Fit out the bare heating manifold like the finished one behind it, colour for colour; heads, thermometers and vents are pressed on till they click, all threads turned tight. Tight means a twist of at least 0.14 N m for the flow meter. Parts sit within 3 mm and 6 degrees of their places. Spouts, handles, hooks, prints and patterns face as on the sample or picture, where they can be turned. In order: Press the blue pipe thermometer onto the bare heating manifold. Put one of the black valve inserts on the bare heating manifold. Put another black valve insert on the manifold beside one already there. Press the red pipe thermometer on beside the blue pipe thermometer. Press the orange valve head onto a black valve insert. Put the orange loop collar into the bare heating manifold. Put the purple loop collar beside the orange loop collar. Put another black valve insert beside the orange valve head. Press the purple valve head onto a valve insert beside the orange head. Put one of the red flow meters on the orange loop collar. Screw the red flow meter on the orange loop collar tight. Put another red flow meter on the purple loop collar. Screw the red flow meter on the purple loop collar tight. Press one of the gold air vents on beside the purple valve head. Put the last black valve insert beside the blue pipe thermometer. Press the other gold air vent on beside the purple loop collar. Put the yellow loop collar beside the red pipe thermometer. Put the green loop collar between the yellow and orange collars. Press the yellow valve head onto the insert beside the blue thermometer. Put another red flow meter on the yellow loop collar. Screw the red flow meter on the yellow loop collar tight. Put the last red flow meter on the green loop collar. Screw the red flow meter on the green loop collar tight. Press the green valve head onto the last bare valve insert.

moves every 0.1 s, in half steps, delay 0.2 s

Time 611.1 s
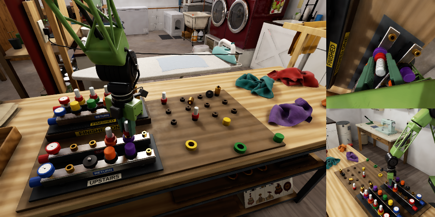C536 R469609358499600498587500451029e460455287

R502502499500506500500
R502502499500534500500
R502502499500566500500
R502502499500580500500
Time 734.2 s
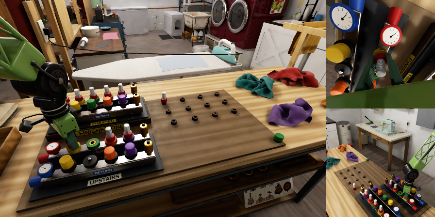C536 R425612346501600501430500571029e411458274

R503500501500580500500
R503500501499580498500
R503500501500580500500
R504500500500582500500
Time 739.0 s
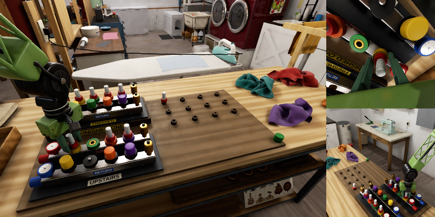C536 R425612346499600500476499403039e412459275

hold
hold
R500500500500500500483
hold
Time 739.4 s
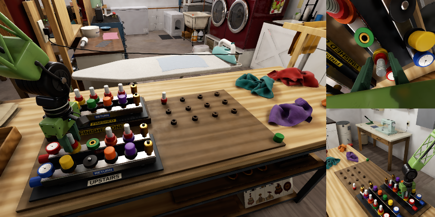C536 R425612346499600499491499400039e412459275

hold
hold
hold
hold
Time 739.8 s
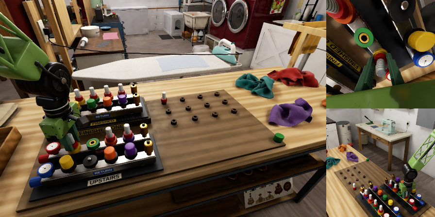C536 R425612346499600499491499400029e412459275

R500500500502516499500
R500500500502548499490
R500500500500572500500
R501500502500580500500
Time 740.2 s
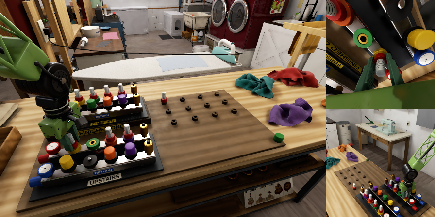C536 R425612346499600500482500402029e412459275

R501500502502582499500
R501500502502582499500
R501500502500580500500
R501500502502578499500
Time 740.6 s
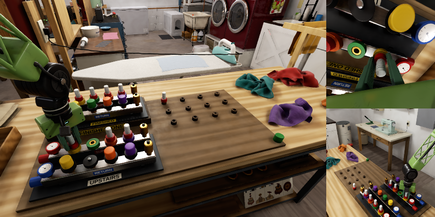C536 R425612346499600501424499435029e412458275

R501500502501578497500
R501500502499580498500
R501500502500580500500
R503500501499578498500
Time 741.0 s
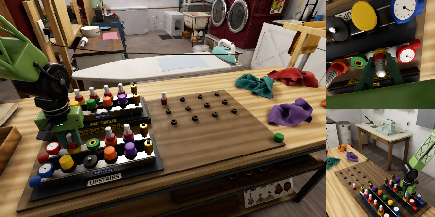C536 R425612346499600501402499481029e412458275

R503498501499578498500
R503498501499578498500
R503498501499578498500
R503498501499578498500
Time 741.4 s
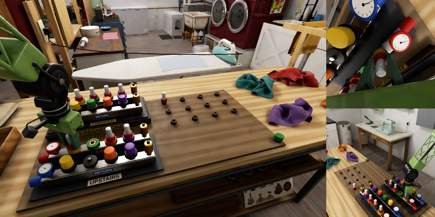C536 R425612346500600501408499539029e411458275

R503498501499578498500
R503498501499580498500
R503498501499582498500
R503498501499582498500
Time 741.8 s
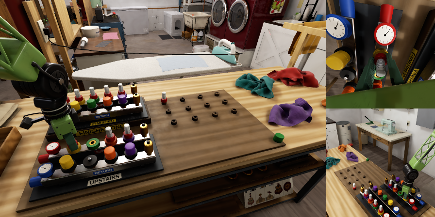C536 R425612346501600501445499583029e411458275

R503498501497580499500
R504498498497580499500
R504498498497582499500
R502498499497582499500
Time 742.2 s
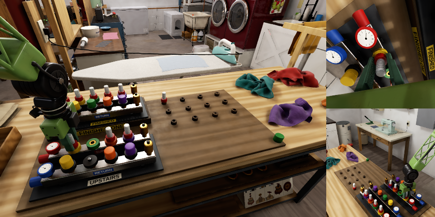C536 R425612346501600501503499600029e411458275

R502498499497582499500
R502498499497580499500
R504498498497580499500
R502498499498578501500
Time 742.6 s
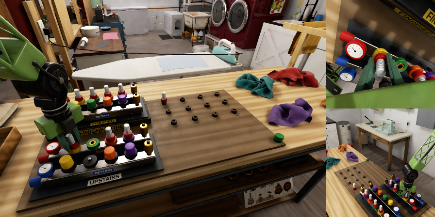C536 R425612346501600500566499575029e411459275

R502498499498566501500
R502498499498548501500
R502498499498528501500
hold
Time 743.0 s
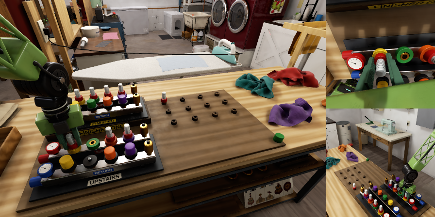C536 R425612346501600499592500540029e411459276

hold
R503498501500504500510
hold
hold
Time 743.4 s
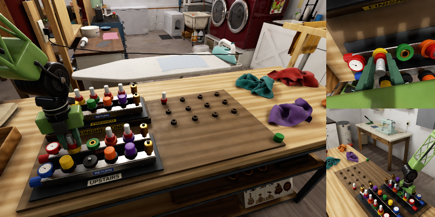C536 R425612346500600498594500534029e411459276

hold
R499498498
R499480498
R498458501
R500438500
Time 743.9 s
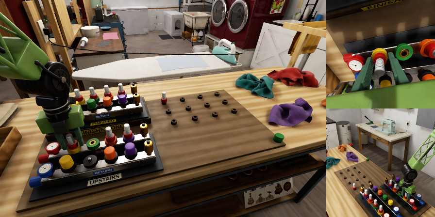C536 R426612346500600498595500532039e411459276

R503430503500496500504
R516424519500478500500
R533430538500458500500
R552452559500446500500
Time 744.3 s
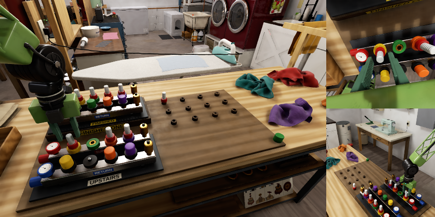C536 R426598347500600499594500535043e410454266

R563474570500438500500
R568494578500436500500
R568502578500436500500
R570506577503436501500
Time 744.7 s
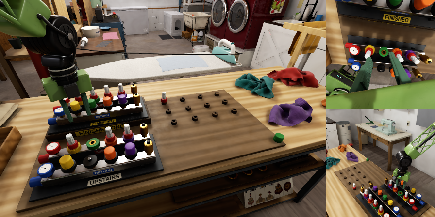C536 R437588360501600499571500570043e415457272

R568508578503436501500
R569506575502436499500
R566508577500436500500
R568508578500436500500
